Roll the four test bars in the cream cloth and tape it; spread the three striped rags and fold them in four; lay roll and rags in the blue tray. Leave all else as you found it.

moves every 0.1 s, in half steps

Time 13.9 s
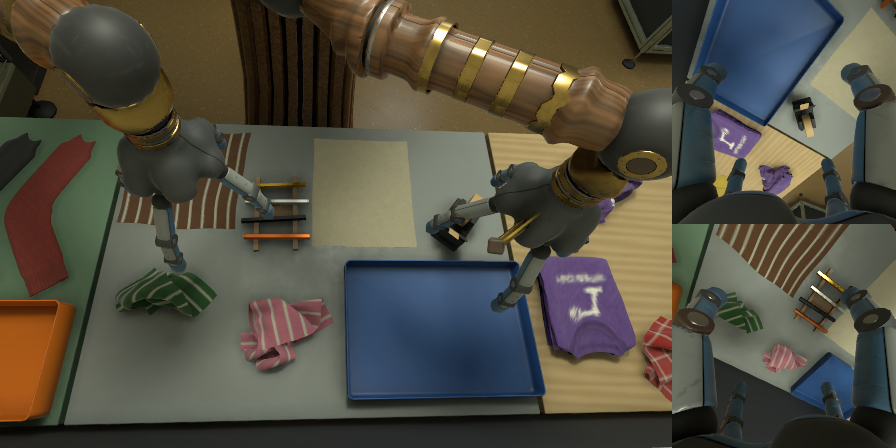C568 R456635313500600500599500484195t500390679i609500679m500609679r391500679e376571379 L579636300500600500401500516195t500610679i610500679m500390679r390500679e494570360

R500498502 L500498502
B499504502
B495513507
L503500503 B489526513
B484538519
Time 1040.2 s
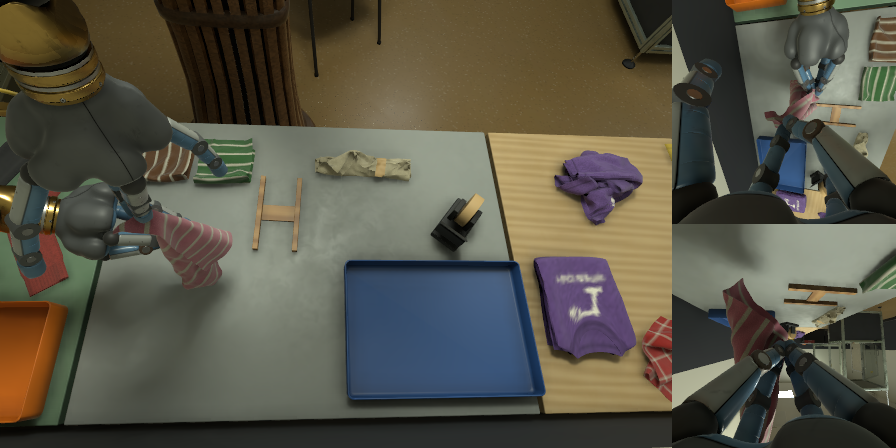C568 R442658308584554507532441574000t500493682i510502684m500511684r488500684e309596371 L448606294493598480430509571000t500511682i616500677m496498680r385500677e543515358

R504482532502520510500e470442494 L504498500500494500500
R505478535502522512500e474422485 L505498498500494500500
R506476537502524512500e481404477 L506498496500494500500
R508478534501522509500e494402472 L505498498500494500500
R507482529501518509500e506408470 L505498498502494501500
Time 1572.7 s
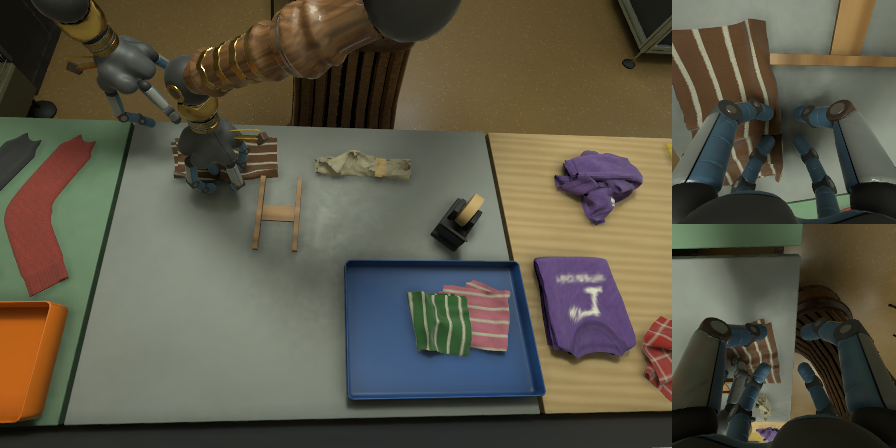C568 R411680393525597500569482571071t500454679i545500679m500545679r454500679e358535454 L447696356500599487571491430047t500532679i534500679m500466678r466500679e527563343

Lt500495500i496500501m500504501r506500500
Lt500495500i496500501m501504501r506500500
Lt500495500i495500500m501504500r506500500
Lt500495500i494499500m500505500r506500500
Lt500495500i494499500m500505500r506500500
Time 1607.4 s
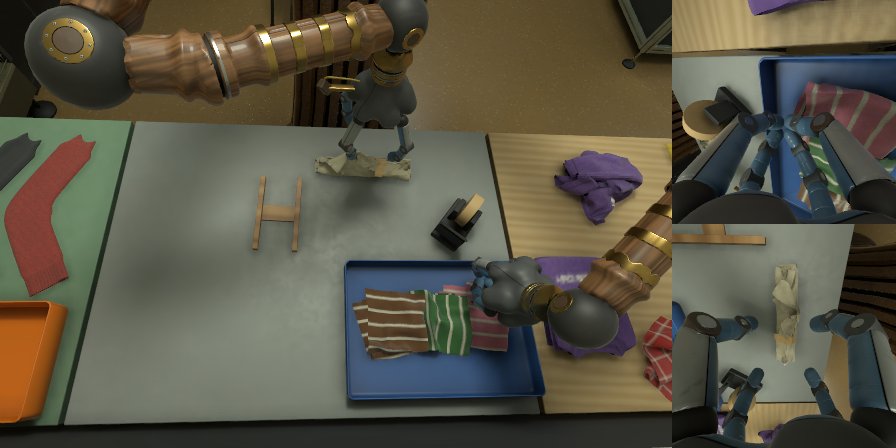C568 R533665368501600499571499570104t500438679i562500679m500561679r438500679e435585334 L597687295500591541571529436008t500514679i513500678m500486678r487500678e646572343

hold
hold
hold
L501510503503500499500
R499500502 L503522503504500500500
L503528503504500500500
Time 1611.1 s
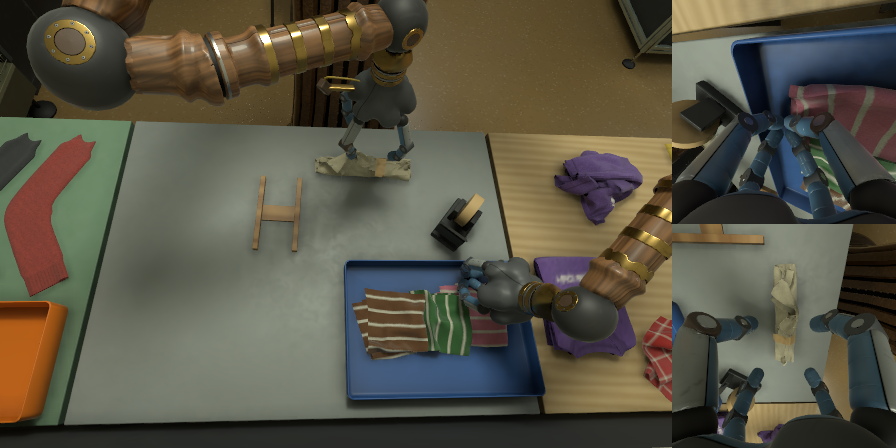C568 R533665369501600500571499570104t500438679i562500679m500561679r438500679e435585334 L592695297482590539564541435008t500513679i514500678m500486679r484500680e651581348

L494502504496500514500r501500499
L489502506500500506500r502500499e496506500
L487502505
L487502505
L487502505t500505502
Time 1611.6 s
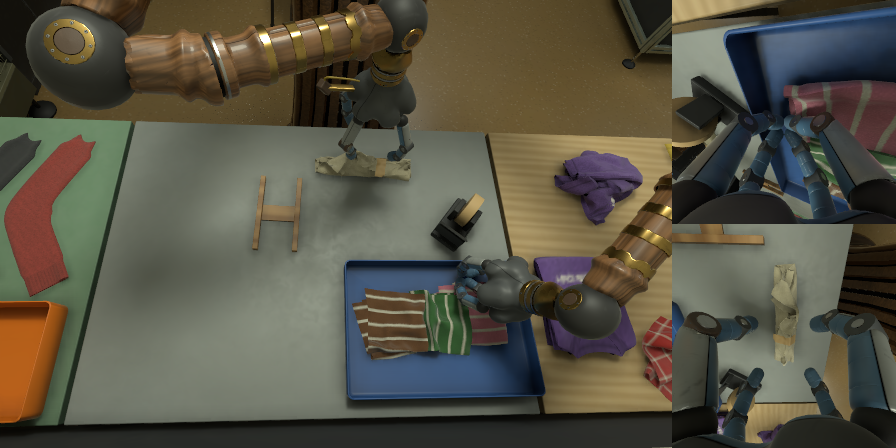C568 R533665369501600500571499570104t500438679i562500679m500561679r438500679e435585334 L590695297478589539562544435008t500514679i514500678m500486679r485500679e652582350

L487502505
L486502507
L484502506
L485502505
L485502505
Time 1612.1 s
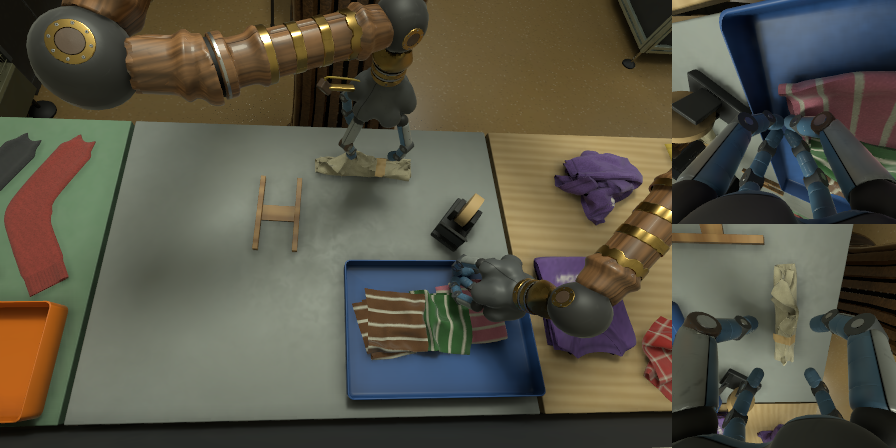C568 R533665369501600500571499570104t500438679i562500679m500561679r438500679e435585334 L587695298478589539562544435008t500514679i514500678m500486679r486500679e651582349

L486502507
L486502507t500505503
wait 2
L497502503
hold
L497500503
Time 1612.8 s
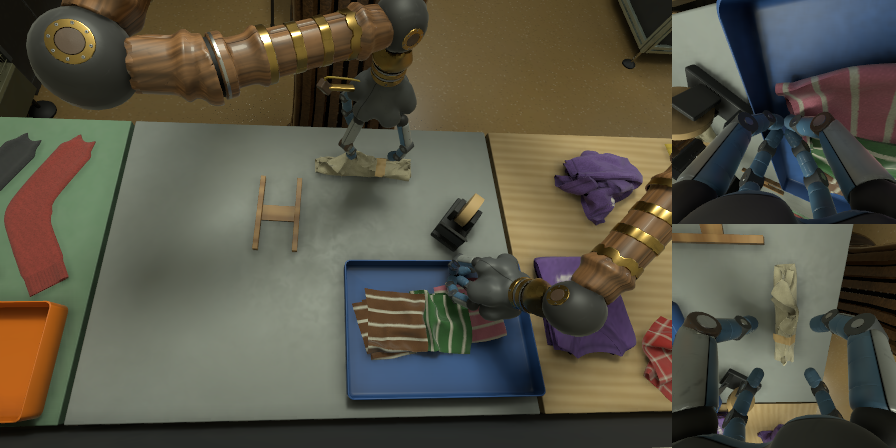C568 R533665369501600500571499570104t500438679i562500679m500561679r438500679e435585334 L585695298478589539562544435008t500514679i514500678m500486679r486500679e651582349

L497490501499500497500
L498476499
L500462496500500496500e496474488
L502452494500500496500t500497498e497466486
L508446490495500496500t500496498e507466494
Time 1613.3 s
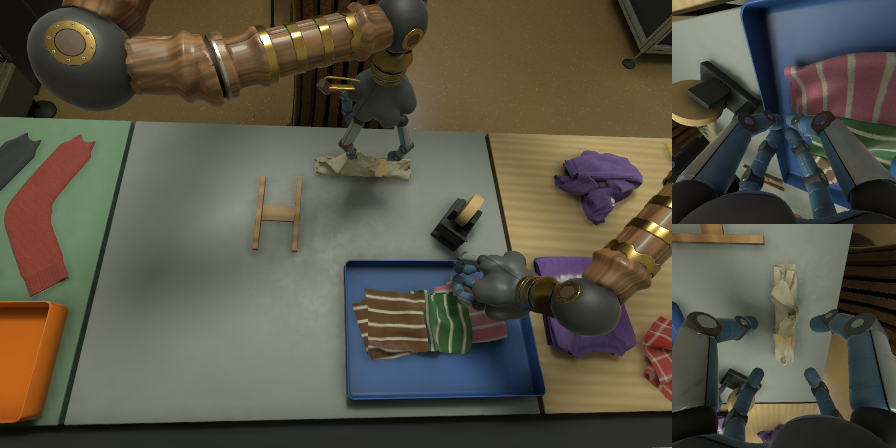C568 R533665369501600500571499570104t500438679i562500679m500561679r438500679e435585334 L586686297481591538563541434011t500517680i514500678m500486679r486500679e652576348

L520446489491498496500t500496498e521464507
L534446486488498497500e528460512
L546444482488498497500e531460515
L551448482488498497500e530464517
L551454487490498498500e530468521
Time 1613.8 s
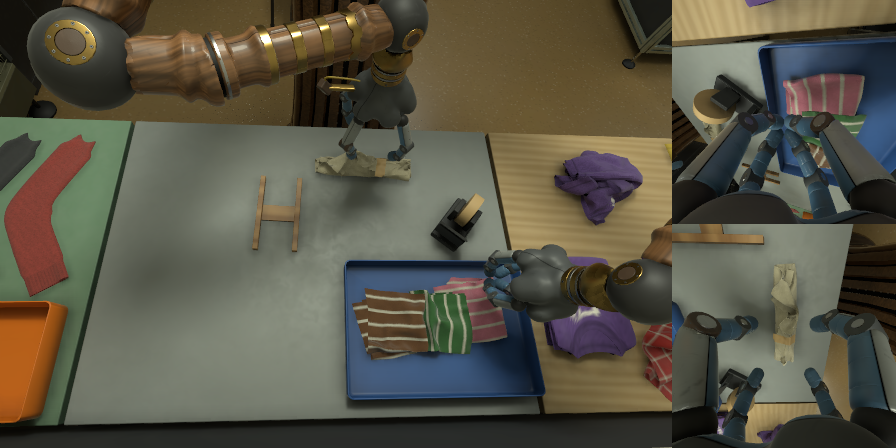C568 R533665369501600500571499570104t500438679i562500679m500561679r438500679e435585334 L597672292483595527566531432009t500514679i514500678m500486679r486500679e661564352

L554460490489498495500e528470520
L557466493488498493500e526470520
L561470495488498493500e529472525
L562472496488498493500e528472527
L555478499490498494500e520480519
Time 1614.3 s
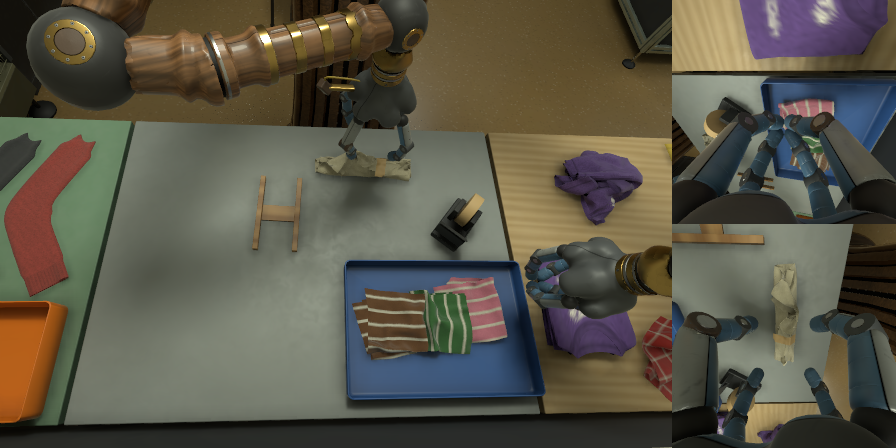C568 R533665369501600500571499570104t500438679i562500679m500561679r438500679e435585334 L612665289488598517568521430009t500514679i514500678m500486679r486500679e671555360

L542484498493498495500e514488514
L522492500
L504496502498500499500
hold
hold
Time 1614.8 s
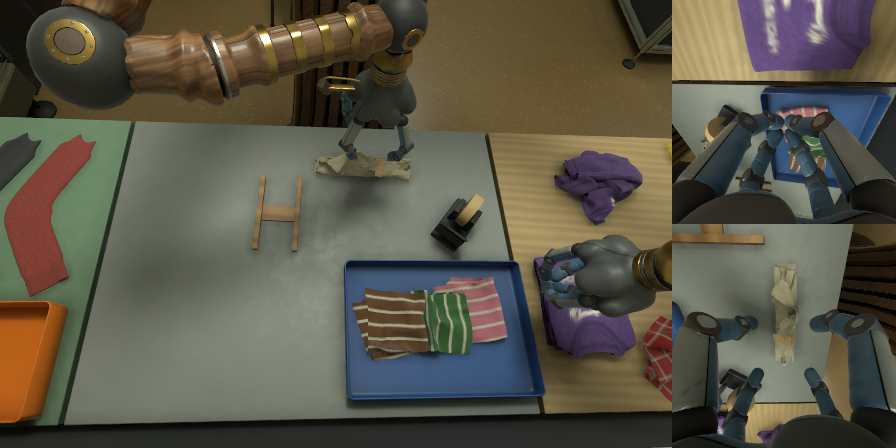C568 R533665369501600500571499570104t500438679i562500679m500561679r438500679e435585334 L618663289489599513569517430009t500514679i514500678m500486679r486500679e673553363

L486502498499500502500t500502500i503500501m500498501r498500500
L468506493498500506500t500508500i508500501m500492501r493500500
L454510490497500507500t500513500i513500500m500487500r487500500
L447514487494498508500t500516500i517500500m500483500r483500500e485524485
L442516484493498512500t500517500i519500500m500482500r481500500e482528482
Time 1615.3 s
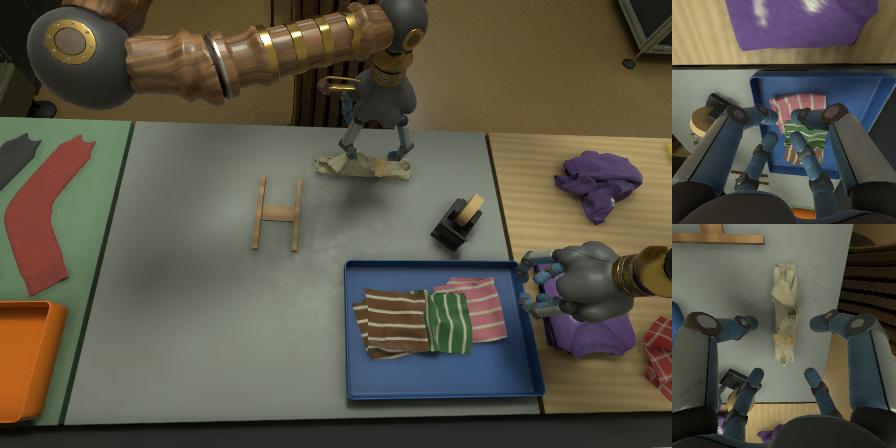C568 R533665369501600500571499570104t500438679i562500679m500561679r438500679e435585334 L610666286484598511569519430033t500527679i525500678m500475679r475500678e671557361

L439518485494498515500e484536487
L437520485493498517500e485540489
L437522485491498516500i503500500e487546495
L441522486491498516500e488548497
L443522485490498518500e486550496
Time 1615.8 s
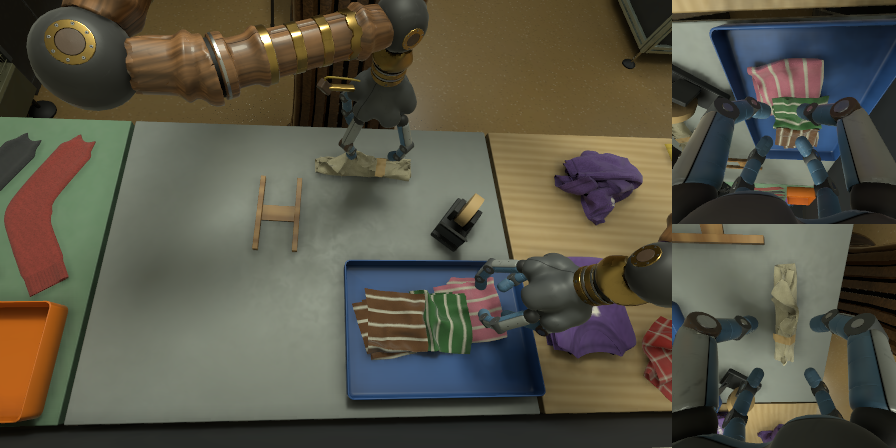C568 R533665369501600500571499570104t500438679i562500679m500561679r438500679e435585334 L591672281469595504566525430057t500538679i539500679m500462679r461500679e668567359

L452522486490498518500e490550502
L456522491493498517500e490552504
L464522492495498511500e484538496
L467524491
L466524493
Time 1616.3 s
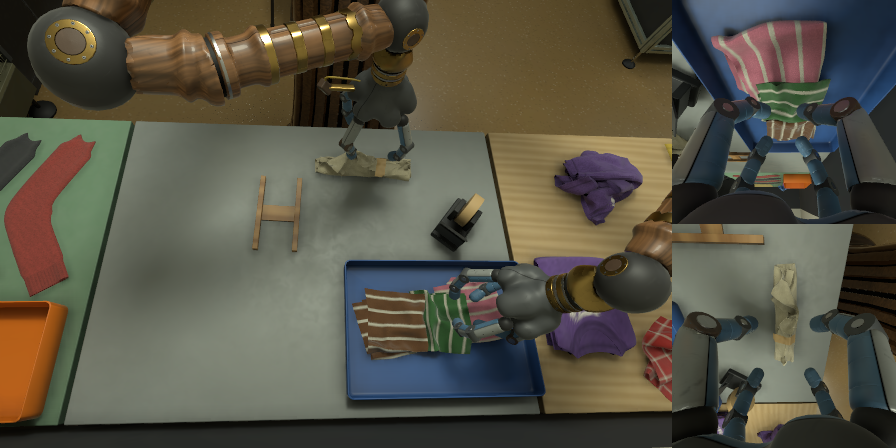C568 R533665369501600500571499570104t500438679i562500679m500561679r438500679e435585334 L580679277459591500564529429057t500538679i539500679m500462679r461500679e665577358

L466524493
L473526493
L476526494
L484522498
L487520499
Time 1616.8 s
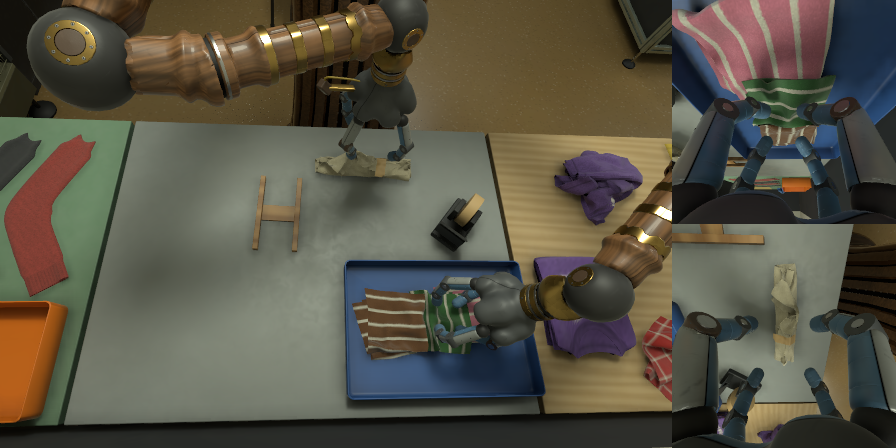C568 R533665369501600500571499570104t500438679i562500679m500561679r438500679e435585334 L574687275459591500564529429057t500538679i539500679m500462679r461500679e659582355

L493518501e486510492
L497514501
L499510502
L499508502
L499504502
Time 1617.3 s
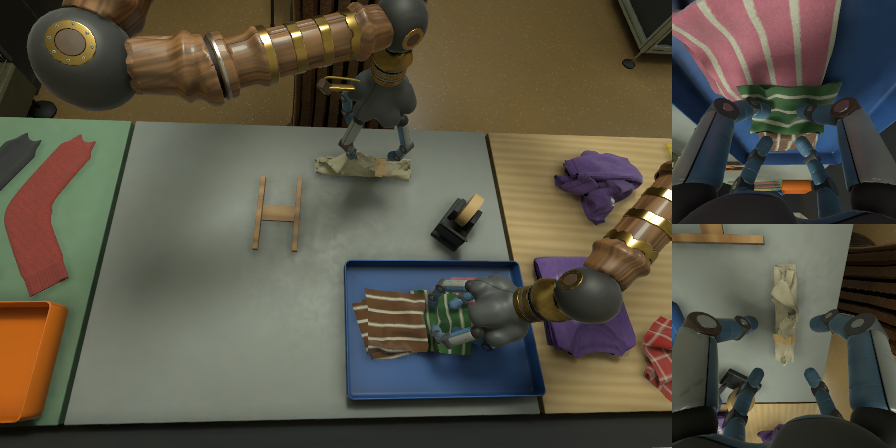C568 R533665369501600500571499570104t500438679i562500679m500561679r438500679e435585334 L574690275459591500564529429057t500538679i539500679m500462679r461500679e657584354

hold
hold
L498502504
L498506504t500501500
L499508502
L499506502
